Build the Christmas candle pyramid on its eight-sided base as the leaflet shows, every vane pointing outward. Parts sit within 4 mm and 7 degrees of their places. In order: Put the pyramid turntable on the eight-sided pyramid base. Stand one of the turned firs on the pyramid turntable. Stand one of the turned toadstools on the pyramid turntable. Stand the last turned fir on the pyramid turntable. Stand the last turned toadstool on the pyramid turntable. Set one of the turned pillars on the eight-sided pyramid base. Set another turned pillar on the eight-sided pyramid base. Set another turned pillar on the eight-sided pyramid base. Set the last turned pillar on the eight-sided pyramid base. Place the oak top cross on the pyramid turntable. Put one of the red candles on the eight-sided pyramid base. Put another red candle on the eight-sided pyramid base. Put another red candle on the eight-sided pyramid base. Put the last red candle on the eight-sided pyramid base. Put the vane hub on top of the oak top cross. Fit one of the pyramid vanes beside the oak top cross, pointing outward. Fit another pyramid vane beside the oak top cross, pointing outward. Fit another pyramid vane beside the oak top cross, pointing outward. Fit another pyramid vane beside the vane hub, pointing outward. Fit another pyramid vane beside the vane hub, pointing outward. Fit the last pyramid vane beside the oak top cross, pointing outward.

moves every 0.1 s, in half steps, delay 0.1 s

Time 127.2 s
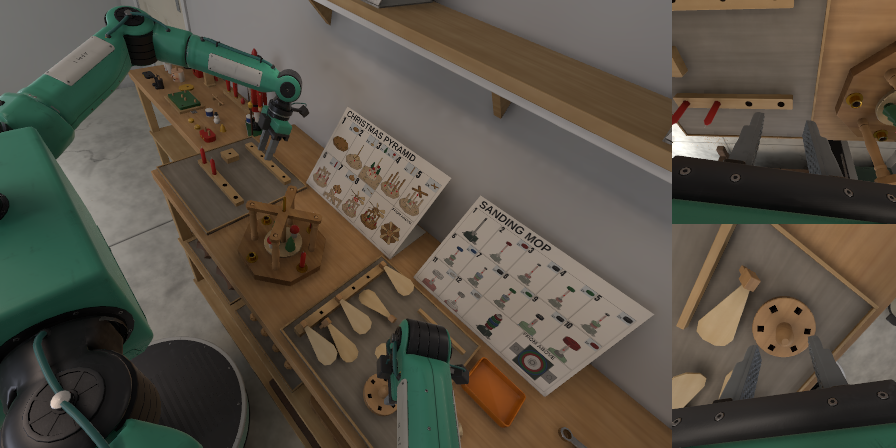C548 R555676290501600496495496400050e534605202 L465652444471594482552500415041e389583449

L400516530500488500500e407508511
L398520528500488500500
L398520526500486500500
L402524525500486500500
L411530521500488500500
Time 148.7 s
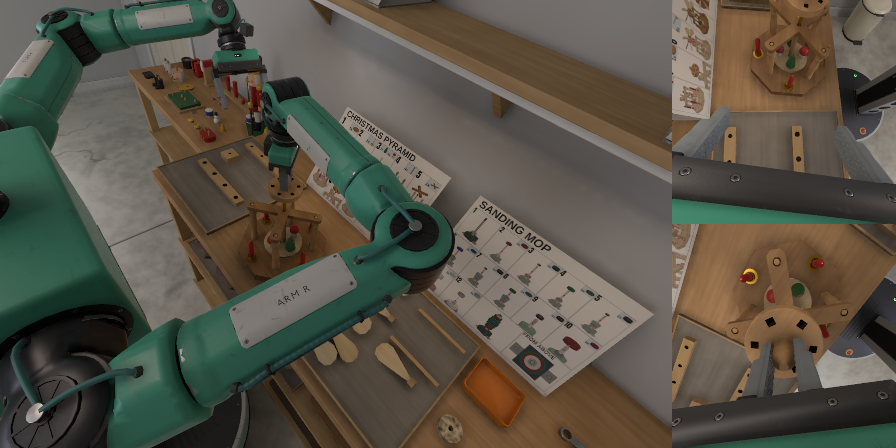C548 R490630386502600501487501401021e537579306 L458613444533579448415500447110e351591451

R502498494 L502498494
R502498494
R502498494 L502498494
hold
hold
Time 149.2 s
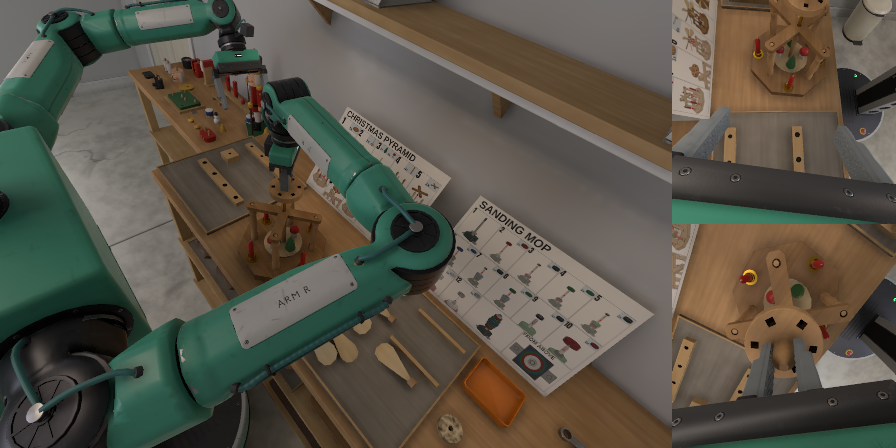C548 R490630386502600501487501401021e538579306 L458613444533579448415500447110e352591451

R498506496
R496512494498500500500
R496514494498500502500
R496514494
R498516494
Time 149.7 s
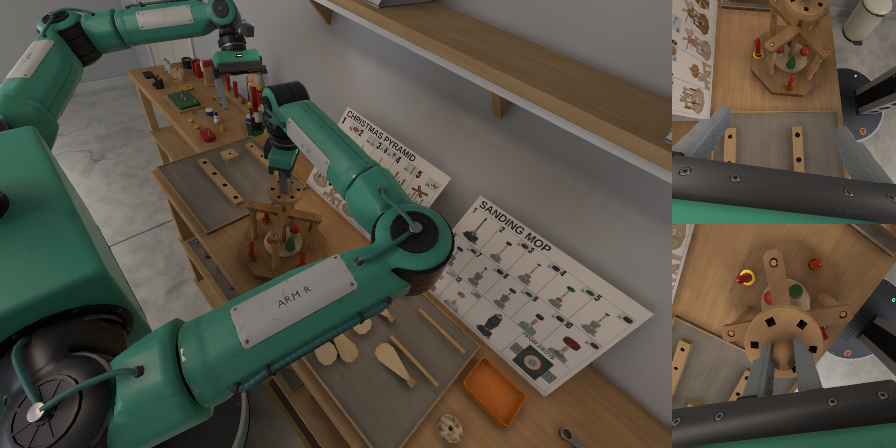C548 R490633385501600500487500401021e538580306 L458613444533579448415500447110e352591451

R498518496
R498520498
R500524498
R500522496
R500518496
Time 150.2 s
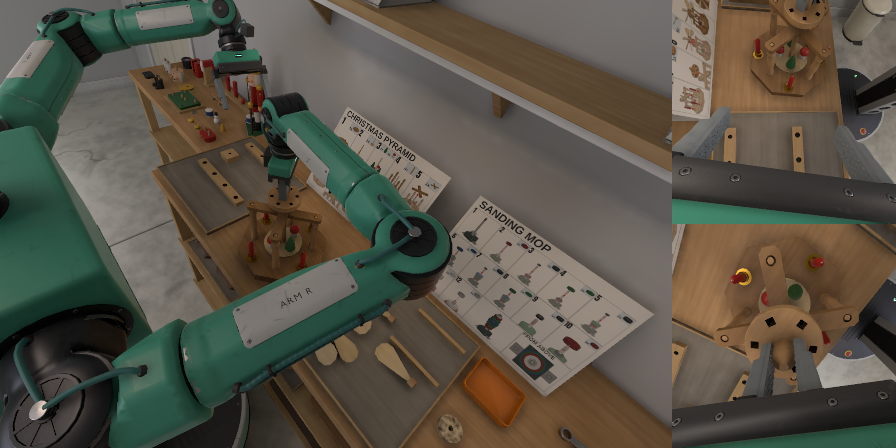C548 R489639385501600500487500401021e538583307 L458613444533579448415500447110e352591451

R500510496
hold
hold
R500500498500500500518
hold
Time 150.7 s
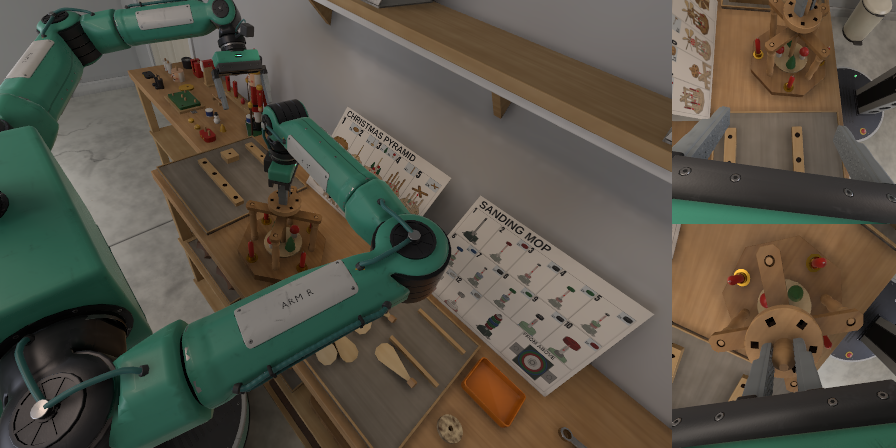C548 R490641385501600500487500401021e539585307 L458613444533579448415500447110e352591451

hold
hold
R498488496
R498472496
R502452496
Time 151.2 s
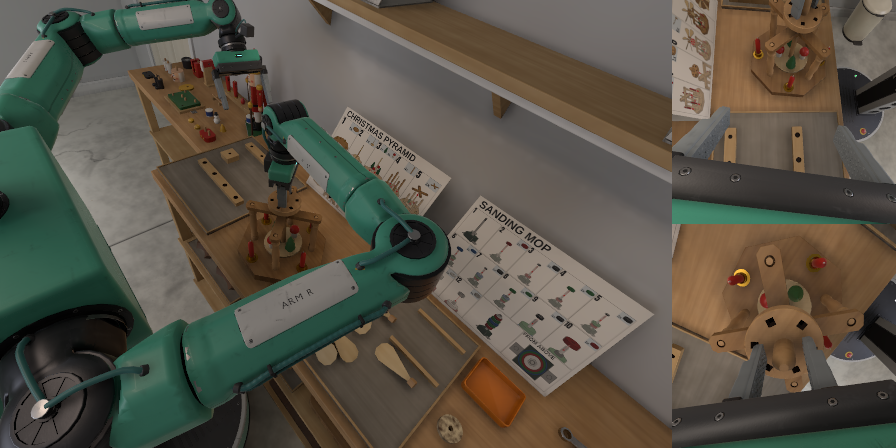C548 R490641385501600499487500401039e539584307 L458613444533579448415500447110e352591451

R504434496
R528436496500508500496
R567458492500518502500
R593492487500524504500e523504455
R599528482502526502500
